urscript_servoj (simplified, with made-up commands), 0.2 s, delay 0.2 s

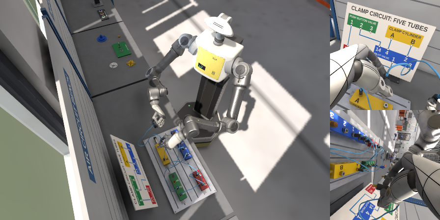R joints 37 27 -35 112 42 -52 -59, 709 -15 236, 83 17 -53, -17 98 4, 2, tips 18 38 122, 19 62 123, 7 49 67, -11 47 60. L joints 40 27 -27 99 36 -63 71, 760 84 230, 12 -71 -70, -99 -17 0, 2, tips 18 -38 122, 19 -63 122, 7 -49 67, -11 -46 60. Torso joints 794. Base. Camera 1142 436 1406, -42 -35 -84, -64 77 0
right: servoj([0.6538, 0.4773, -0.6033, 1.9523, 0.7308, -0.9147, -1.0343])
right: rq_move(251)
right: set_thumb([0.018, 0.038, 0.122])
right: set_index([0.019, 0.062, 0.123])
right: set_middle([0.007, 0.049, 0.067])
right: set_ring([-0.011, 0.047, 0.060])
left: servoj([0.6970, 0.4662, -0.4666, 1.7335, 0.6205, -1.0938, 1.2429])
left: rq_move(250)
left: set_thumb([0.018, -0.038, 0.122])
left: set_index([0.019, -0.063, 0.122])
left: set_middle([0.007, -0.049, 0.067])
left: set_ring([-0.011, -0.046, 0.060])
set_torso([0.794])
set_base([0.000, 0.000, 0.0000])

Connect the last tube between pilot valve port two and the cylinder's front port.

right: servoj([0.6546, 0.4755, -0.6050, 1.9475, 0.7324, -0.9112, -1.0375])
right: rq_move(255)
right: set_thumb([0.017, 0.050, 0.117])
right: set_index([0.021, 0.051, 0.118])
left: servoj([0.6981, 0.4664, -0.4667, 1.7283, 0.6220, -1.0911, 1.2407])
left: rq_move(255)
left: set_thumb([0.020, -0.050, 0.117])
left: set_index([0.021, -0.053, 0.117])
set_base([0.000, 0.000, -0.0015])
